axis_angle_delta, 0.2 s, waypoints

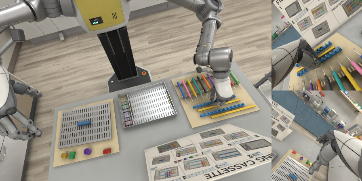R 680 -207 395, 0 0 -100, 100 0 0, 104, tips 9 -10 133, 25 112 135, 7 113 135, -11 113 131. L 659 436 33, 0 0 -100, -100 -2 0, 0, tips 17 -39 134, 18 -63 136, 7 -47 81, -11 -43 71. Base. Camera 882 85 721, -50 -2 -87, 21 97 -15

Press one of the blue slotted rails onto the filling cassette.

right position: 0.0 0.0 0.0; rotation: 0.64 -0.77 -0.02 0.1
left position: 0.0 0.0 0.0; gripper: 0.0; thumb: 0.0 -0.5 -0.2; index: 0.0 0.5 -0.2; middle: 0.0 0.0 -0.2; ring: 0.0 0.0 0.0
base: 0.0 0.0 0.0
